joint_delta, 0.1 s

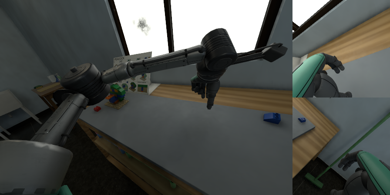R joints 148 104 -76 120 99 -99 13, 403 -425 220, 0 0 -100, 100 8 0, 54, tips 15 12 124, 24 81 126, 7 81 125, -10 40 66, -21 39 59. L joints 130 33 -94 101 69 -88 84, 619 72 95, -1 -1 -100, -96 -27 1, 54, tips 15 -12 124, 23 -81 125, 6 -81 125, -10 -40 66, -22 -39 59. Torso joints 69. Base. Head 35 12. Camera 255 54 343, 66 56 -50, 53 -82 -22

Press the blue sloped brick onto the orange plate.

R500500500500500500500501t500500500i500500499m500500500r500500499l500500499 L481411504430490555445501t500500500i500500500m500500500r500500500l500500500 B500500500
